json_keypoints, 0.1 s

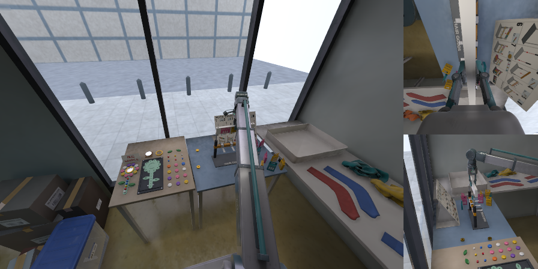R 797 -273 276, 0 0 -100, 100 -1 0, 17. Base. Camera 40 151 823, 78 -17 -60, -22 -98 0
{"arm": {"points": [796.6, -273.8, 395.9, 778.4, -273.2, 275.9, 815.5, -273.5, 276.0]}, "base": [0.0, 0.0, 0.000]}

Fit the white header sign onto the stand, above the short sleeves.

{"arm": {"points": [799.7, -273.7, 395.6, 789.9, -272.9, 275.6, 810.3, -273.0, 275.6]}, "base": [-0.2, 0.0, 0.000]}
